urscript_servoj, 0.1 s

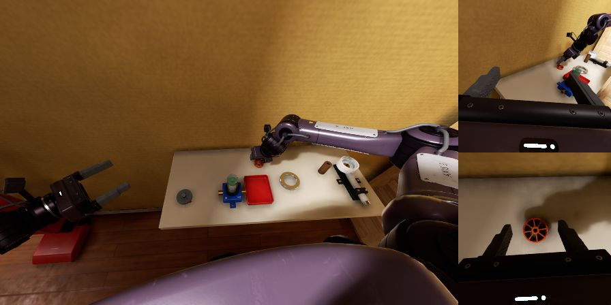R joints 74 59 -93 105 -57 -31 -47, 530 -265 54, 42 -5 -91, -10 -99 0, 74. L joints -22 33 40 125 -70 22 -133, 422 242 260, 57 -80 -17, -81 -59 8, 110. Torso joints 796. Base. Camera 128 -17 642, 61 -15 -78, -23 -97 0
servoj([1.2940, 1.0347, -1.6305, 1.8313, -1.0009, -0.5336, -0.8148]) # right
rq_move(83) # right
servoj([-0.3757, 0.5822, 0.6925, 2.1768, -1.2222, 0.3854, -2.3255]) # left
rq_move(0) # left
set_torso([0.796])
set_base([0.000, 0.000, 0.0000])

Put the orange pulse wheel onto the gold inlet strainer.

servoj([1.2624, 1.0256, -1.6455, 1.8062, -0.9469, -0.5458, -0.8473]) # right
rq_move(102) # right
